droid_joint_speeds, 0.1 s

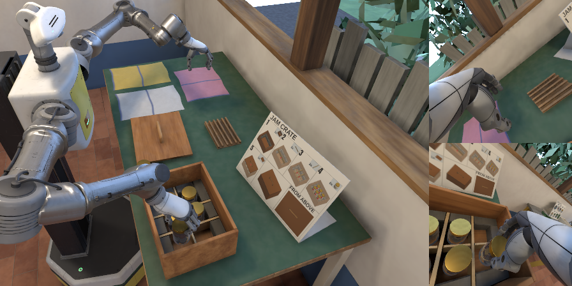R joints 77 110 -95 134 -130 54 -96, 425 -443 156, 0 0 -100, 91 -41 0, 49, tips 13 17 134, 25 81 136, 6 84 135, -11 77 131. L joints 65 79 -56 132 60 -80 76, 598 288 294, 0 0 -100, -100 -10 0, 69, tips 12 -8 134, 25 -94 136, 6 -94 135, -11 -94 131. Torso joints 685. Base. Camera 405 -1022 1046, 15 72 -68, 98 -19 2

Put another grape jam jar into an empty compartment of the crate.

[-0.07, -0.06, -0.03, -0.02, -0.11, -0.06, 0.06, 0.66, 0.000, 0.000, 0.000, 0.000, 0.000, 0.000, 0.000, 0.000, 0.000, 0.000, 0.000, 0.000, 0.00, 0.00, 0.00, 0.00, 0.00, 0.00, 0.00, 0.33, 0.000, 0.000, 0.000, 0.000, 0.000, 0.000, 0.000, 0.000, 0.000, 0.000, 0.000, 0.000, -0.001, 0.000, 0.000, 0.00]
